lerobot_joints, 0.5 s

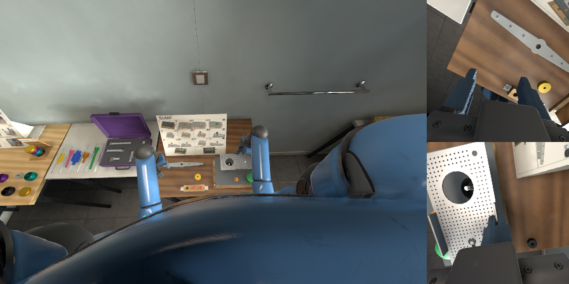R joints 15 -6 108 15 -103 -91, 396 -245 158, 4 24 -97, 98 -18 0, 2. L joints 0 -5 109 0 -104 11, 401 216 160, 0 0 -100, 19 -98 0, 65. Torso joints 845. Base. Camera 93 -14 952, 45 -10 -89, -22 -98 0
{"right_j1.pos": 15.3, "right_j2.pos": -6.0, "right_j3.pos": 107.9, "right_j4.pos": 14.7, "right_j5.pos": -103.0, "right_j6.pos": -91.4, "right_grip.pos": 2, "left_j1.pos": 0.1, "left_j2.pos": -5.3, "left_j3.pos": 109.0, "left_j4.pos": 0.2, "left_j5.pos": -103.8, "left_j6.pos": 11.0, "left_grip.pos": 69, "t1.pos": 845.0, "forward.pos": 0.0, "left.pos": 0.0, "turn_left.pos": 0.0}

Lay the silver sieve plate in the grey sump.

{"right_j1.pos": 15.3, "right_j2.pos": -6.0, "right_j3.pos": 106.1, "right_j4.pos": 14.6, "right_j5.pos": -101.1, "right_j6.pos": -91.9, "right_grip.pos": 0, "left_j1.pos": 0.2, "left_j2.pos": -5.3, "left_j3.pos": 109.0, "left_j4.pos": 0.2, "left_j5.pos": -103.8, "left_j6.pos": 11.0, "left_grip.pos": 69, "t1.pos": 845.0, "forward.pos": 0.1, "left.pos": 0.1, "turn_left.pos": 0.0}
